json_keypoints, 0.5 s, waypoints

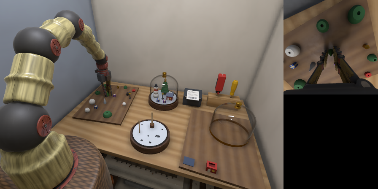R 738 163 34, 0 0 -100, 93 -37 0, 19. Base. Camera -164 -379 668, 81 24 -54, 27 -96 -3
{"arm": {"points": [737.8, 163.7, 154.0, 719.5, 170.5, 34.0, 755.9, 155.9, 34.0]}, "base": [0.0, 0.0, 0.000]}

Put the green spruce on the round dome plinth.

{"arm": {"points": [731.9, 155.8, 194.6, 718.1, 160.8, 74.6, 745.4, 149.9, 74.6]}, "base": [0.1, 0.4, 0.000]}
